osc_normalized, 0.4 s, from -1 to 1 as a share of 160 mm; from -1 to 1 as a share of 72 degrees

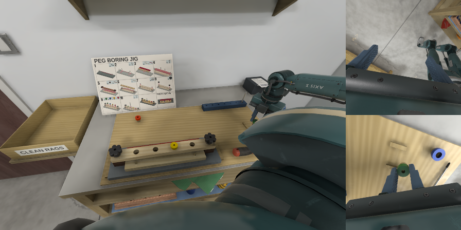R 226 -624 68, 0 -1 -100, -100 -6 0, 26. L 271 513 289, 0 0 -100, 0 -100 0, 110. Base. Head -36 42. Camera 97 -49 501, 60 -44 -67, -59 -81 0

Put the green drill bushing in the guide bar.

[0.156, 0.488, 0.226, -0.002, 0.002, 0.036, 0.97, 0.000, 0.000, 0.000, 0.000, 0.000, 0.000, -1.00, 0.000, 0.000, 0.000, 0.000, 0.000]
